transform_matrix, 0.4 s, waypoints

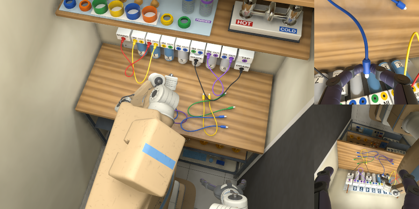R 298 37 536, -10 47 -87, -98 -21 0, 126, tips 0 -74 146, 0 74 147. L -52 610 174, -19 52 -83, -98 -5 20, 9, tips 0 13 145, 0 -12 146. Base. Camera 178 -202 1622, -16 40 -90, 97 24 -6
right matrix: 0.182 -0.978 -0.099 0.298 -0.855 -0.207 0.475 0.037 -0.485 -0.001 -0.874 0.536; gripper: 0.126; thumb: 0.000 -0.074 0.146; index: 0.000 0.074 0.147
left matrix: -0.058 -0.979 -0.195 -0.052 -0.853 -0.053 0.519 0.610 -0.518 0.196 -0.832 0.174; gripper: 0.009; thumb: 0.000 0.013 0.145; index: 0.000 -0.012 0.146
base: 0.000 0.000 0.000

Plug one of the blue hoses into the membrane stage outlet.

right matrix: 0.182 -0.978 -0.099 0.298 -0.855 -0.207 0.475 0.038 -0.485 -0.002 -0.874 0.536
left matrix: -0.043 -0.994 -0.098 0.011 -0.847 -0.015 0.531 0.655 -0.529 0.106 -0.842 0.200; gripper: 0.000; thumb: 0.000 -0.011 0.132; index: 0.000 0.022 0.125
